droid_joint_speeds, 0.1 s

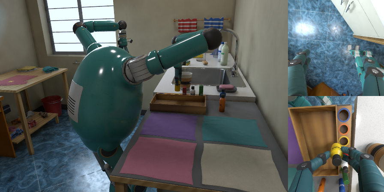R joints 120 61 -86 121 109 -80 39, 377 -99 131, -1 0 -100, 73 69 0, 24, tips 0 -21 145, 12 20 146, -12 20 147. L joints 64 126 -40 115 -59 89 -73, 319 455 206, 0 0 -100, 0 -100 0, 126, tips 0 75 145, 12 -74 147, -12 -74 147. Torso joints 451. Base. Camera -469 -1082 524, 49 80 -35, 84 -54 -4

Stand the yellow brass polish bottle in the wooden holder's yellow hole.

[-0.04, -0.29, -0.02, -0.27, -0.07, 0.02, 0.01, 0.93, 0.000, 0.000, 0.000, 0.000, 0.000, 0.000, 0.000, 0.000, 0.000, 0.00, 0.00, 0.00, 0.00, 0.00, 0.00, 0.00, 0.00, 0.000, 0.000, 0.000, 0.000, 0.000, 0.000, 0.000, 0.000, 0.000, 0.000, 0.000, 0.000, 0.00]
